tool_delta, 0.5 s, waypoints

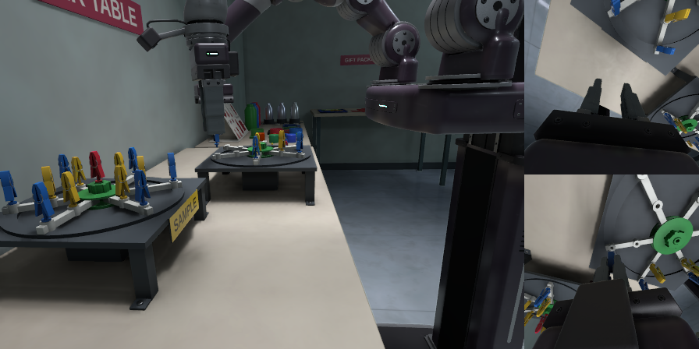R -132 108 867, -1 100 -1, 91 1 42, 11. L -83 57 526, 1 100 0, -29 0 96, 36. Base. Camera 291, -1 27 96, 100 3 0

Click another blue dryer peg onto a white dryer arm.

R501501513500500501489 L500500500 B500500500
